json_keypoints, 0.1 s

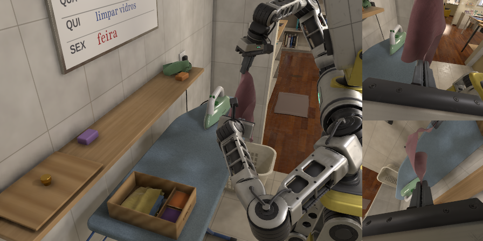R 367 -118 1262, 24 -11 -96, 64 77 7, 2. L 348 4 1114, -4 -95 -32, -99 7 -8, 2. Base. Camera 236 941 1653, 30 -81 -50, -94 -33 -2
{"right": {"points": [337.9, -104.8, 1377.8, 360.2, -126.6, 1261.4, 374.1, -109.9, 1263.0]}, "left": {"points": [352.1, 117.8, 1152.5, 336.8, 5.0, 1112.9, 358.5, 3.5, 1114.8]}, "base": [0.0, 0.0, 0.000]}

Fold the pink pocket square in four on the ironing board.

{"right": {"points": [337.7, -110.5, 1373.9, 352.8, -130.7, 1256.0, 369.9, -114.8, 1257.8]}, "left": {"points": [348.7, 121.5, 1167.4, 334.2, 12.5, 1117.9, 357.4, 11.0, 1120.0]}}
